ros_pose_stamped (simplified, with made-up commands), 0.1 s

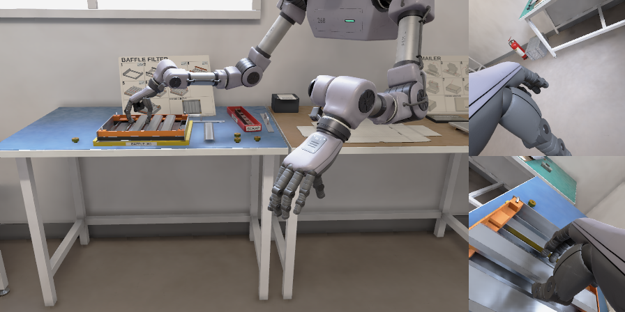R 591 -496 839, 7 -2 -100, 86 -51 7, 42, tips 15 18 124, 23 75 126, 5 75 125, -12 42 57, -27 39 51. L 594 425 885, 0 0 -100, -100 0 0, 96, tips 15 12 123, 26 -105 124, 5 -106 125, -16 -106 122, -40 -102 103. Base. Camera 1071 926 1225, -51 -79 -34, -84 54 1
right_pose: {position: {x: 0.5909, y: -0.4962, z: 0.8394}, orientation: {x: 0.869, y: 0.494, z: 0.027, w: 0.026}}
right_gripper: {position: 0.0421}
right_thumb: {thumb_x: 0.0150, thumb_y: 0.0176, thumb_z: 0.1238}
right_index: {index_x: 0.0230, index_y: 0.0746, index_z: 0.1257}
right_middle: {middle_x: 0.0050, middle_y: 0.0749, middle_z: 0.1254}
right_ring: {ring_x: -0.0117, ring_y: 0.0420, ring_z: 0.0567}
right_little: {little_x: -0.0275, little_y: 0.0390, little_z: 0.0511}
left_pose: {position: {x: 0.5937, y: 0.4246, z: 0.8851}, orientation: {x: -0.707, y: 0.707, z: 0.000, w: 0.000}}
left_gripper: {position: 0.0960}
left_thumb: {thumb_x: 0.0150, thumb_y: 0.0120, thumb_z: 0.1231}
left_index: {index_x: 0.0259, index_y: -0.1054, index_z: 0.1244}
left_middle: {middle_x: 0.0050, middle_y: -0.1062, middle_z: 0.1253}
left_ring: {ring_x: -0.0161, ring_y: -0.1063, ring_z: 0.1217}
left_little: {little_x: -0.0397, little_y: -0.1020, little_z: 0.1032}
base: {forward: 0.0000, left: 0.0000, turn_left: 0.000}

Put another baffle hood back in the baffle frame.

right_pose: {position: {x: 0.5857, y: -0.4925, z: 0.8564}, orientation: {x: 0.869, y: 0.494, z: 0.027, w: 0.027}}
right_gripper: {position: 0.0428}
right_thumb: {thumb_x: 0.0150, thumb_y: 0.0187, thumb_z: 0.1238}
right_index: {index_x: 0.0230, index_y: 0.0756, index_z: 0.1257}
right_middle: {middle_x: 0.0050, middle_y: 0.0750, middle_z: 0.1254}
right_ring: {ring_x: -0.0117, ring_y: 0.0410, ring_z: 0.0607}
right_little: {little_x: -0.0275, little_y: 0.0380, little_z: 0.0541}
left_pose: {position: {x: 0.5938, y: 0.4245, z: 0.8851}, orientation: {x: -0.707, y: 0.707, z: 0.000, w: 0.000}}
